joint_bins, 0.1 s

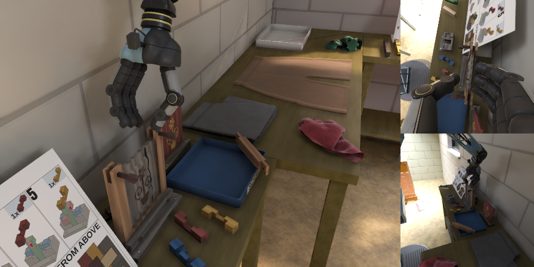R joints 48 36 54 103 -2 51 5, 706 35 274, 4 46 -89, 100 -7 1, 31, tips 0 -29 176, 30 26 178, 0 26 178, -30 27 178. Torso joints 497. Camera 437 589 603, 22 -82 -52, -97 -25 -1

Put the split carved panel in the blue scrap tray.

123 132 125 128 128 123 131 53 128 128 128 128 128 128 128 128 128 128 128 128 128
